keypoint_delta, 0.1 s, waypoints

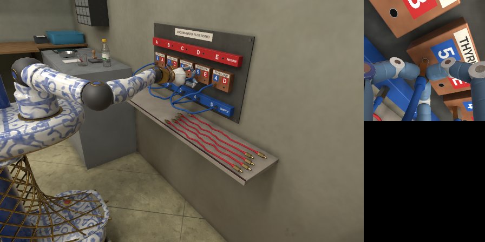R 79 317 1109, 77 19 60, 61 -50 -62, 11, tips 0 -15 131, 10 5 130, -12 6 132. Base. Camera 1314, 2 46 89, 100 -4 0

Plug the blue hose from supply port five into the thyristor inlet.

R504501503497500505503496499t499523481i476486476m528483464 B500499500
